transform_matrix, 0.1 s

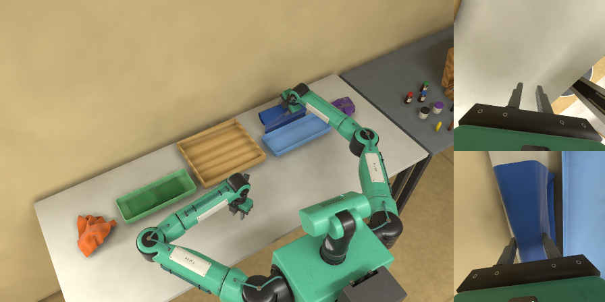R 889 -377 100, 49 2 -87, -87 -6 -49, 53. L 461 113 91, 0 0 -100, -86 -51 0, 29. Base. Camera -326 536 1566, 58 -28 -77, -46 -89 -2
right matrix: 0.060 -0.868 0.494 0.889 -0.998 -0.058 0.018 -0.377 0.013 -0.494 -0.869 0.100; gripper: 0.053
left matrix: 0.507 -0.862 0.003 0.461 -0.862 -0.507 0.004 0.113 -0.002 -0.004 -1.000 0.091; gripper: 0.029
base: 0.000 0.000 0.000

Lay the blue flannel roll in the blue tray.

right matrix: 0.059 -0.868 0.493 0.887 -0.998 -0.058 0.017 -0.377 0.014 -0.493 -0.870 0.095; gripper: 0.047
